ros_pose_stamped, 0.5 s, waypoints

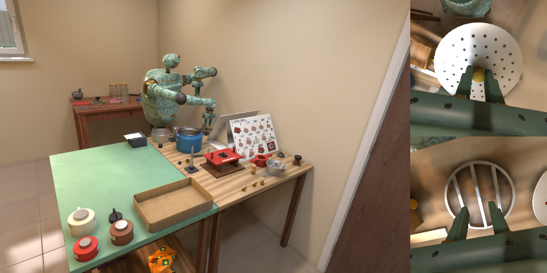R 505 24 76, -11 6 -99, 45 89 0, 35. L 331 119 303, 0 0 -100, 20 98 0, 21. Base. Camera 1362 -1714 782, -41 82 -39, 88 47 6
right_pose: {position: {x: 0.5054, y: 0.0235, z: 0.0763}, orientation: {x: -0.233, y: -0.970, z: -0.018, w: 0.063}}
right_gripper: {position: 0.0350}
left_pose: {position: {x: 0.3307, y: 0.1195, z: 0.3026}, orientation: {x: -0.101, y: -0.995, z: 0.000, w: 0.000}}
left_gripper: {position: 0.0207}
base: {forward: 0.0000, left: 0.0000, turn_left: 0.000}

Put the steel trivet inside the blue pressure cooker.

right_pose: {position: {x: 0.5036, y: 0.0246, z: 0.0168}, orientation: {x: -0.233, y: -0.970, z: -0.018, w: 0.063}}
right_gripper: {position: 0.0357}
left_pose: {position: {x: 0.3308, y: 0.1196, z: 0.3029}, orientation: {x: -0.101, y: -0.995, z: 0.000, w: 0.000}}
left_gripper: {position: 0.0000}
